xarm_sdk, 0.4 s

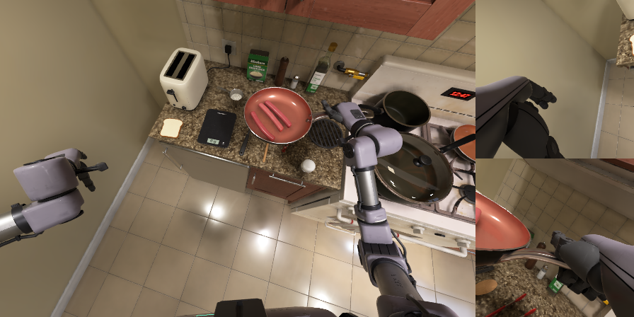R 583 -372 250, 42 12 -90, 90 6 43, 0, tips 54 100 77, 21 41 67, 5 44 64, -12 45 58, -29 49 57. L 401 465 295, -14 28 -95, -86 -51 -3, 96, tips 15 12 123, 26 -105 124, 5 -106 125, -16 -106 122, -40 -102 103. Base. Camera 216 -3 817, 36 -2 -93, -6 -100 0
right.set_servo_cartesian([582.6, -371.8, 249.8, 154.4, -4.8, 95.8])
right.set_gripper_position(0)
right.move_thumb(54.4, 99.6, 77.4)
right.move_index(21.5, 40.8, 66.6)
right.move_middle(5.0, 44.2, 63.9)
right.move_ring(-11.9, 44.9, 58.3)
right.move_little(-29.5, 48.9, 57.4)
left.set_servo_cartesian([400.7, 465.5, 294.7, -178.2, 18.3, -58.9])
left.set_gripper_position(850)
left.move_thumb(15.1, 12.0, 123.1)
left.move_index(25.9, -105.4, 124.4)
left.move_middle(5.0, -106.2, 125.3)
left.move_ring(-16.1, -106.3, 121.7)
left.move_little(-39.7, -102.0, 103.2)
base.move(0.0, 0.0, 0.0)

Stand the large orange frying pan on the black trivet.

right.set_servo_cartesian([583.3, -371.9, 253.0, 153.9, -7.2, 95.9])
right.move_index(21.7, 44.0, 61.8)
right.move_middle(5.0, 46.4, 59.0)
right.move_ring(-12.0, 46.9, 56.2)
right.move_little(-29.4, 48.8, 57.1)
left.set_servo_cartesian([401.3, 464.6, 294.7, -178.2, 18.3, -58.9])
left.move_thumb(15.0, 12.0, 123.1)
base.move(-3.0, 56.7, 1.0)
